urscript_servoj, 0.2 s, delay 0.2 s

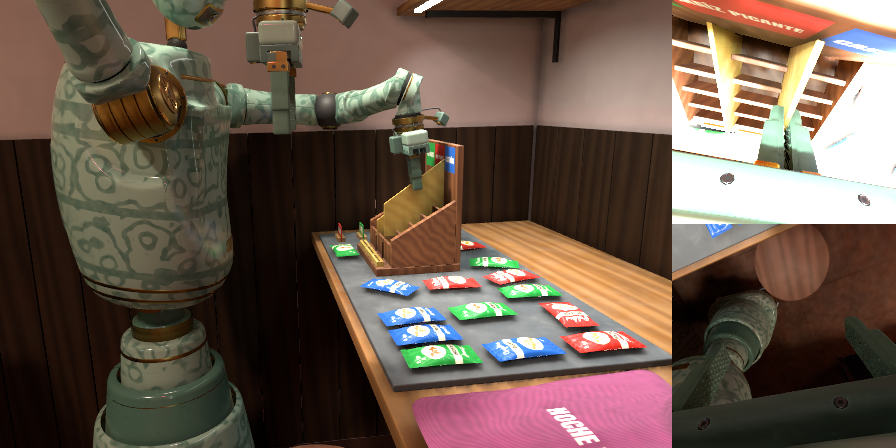R joints 24 135 1 129 164 -93 56, 304 -345 1155, 0 0 -100, 0 -100 0, 110. L joints 92 25 -78 88 117 -120 109, 557 115 998, 14 3 -99, 13 -99 -1, 3. Torso joints 305. Base. Camera 359 -1066 1179, 1 98 -22, 100 -2 -2
servoj([0.4172, 2.3575, 0.0219, 2.2581, 2.8597, -1.6157, 0.9727]) # right
rq_move(0) # right
servoj([1.6138, 0.4332, -1.3538, 1.5314, 2.0393, -2.0893, 1.9019]) # left
rq_move(248) # left
set_torso([0.305])
set_base([0.000, 0.000, 0.0000])

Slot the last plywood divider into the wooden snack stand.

servoj([1.5913, 0.4342, -1.3549, 1.5342, 2.0105, -2.0719, 1.8922]) # left
rq_move(255) # left
set_base([0.000, 0.000, -0.0002])
